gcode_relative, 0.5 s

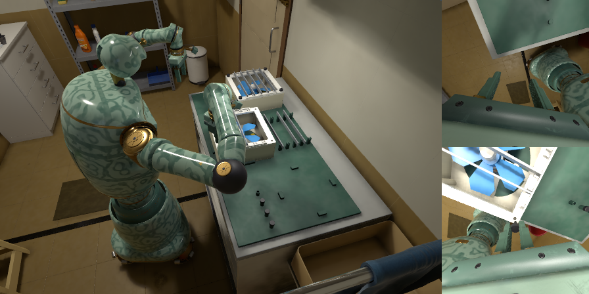R 376 -247 982, 0 0 -100, 35 -94 0, 16. L 429 249 994, 0 0 -100, -69 -72 0, 60. Base. Camera 76 -841 1659, 31 61 -73, 87 -49 -4

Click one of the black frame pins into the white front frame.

T1 G91 G1 X0.1 Y1.4 Z-7.6 A0.0 B0.0 C0.0 S0.2
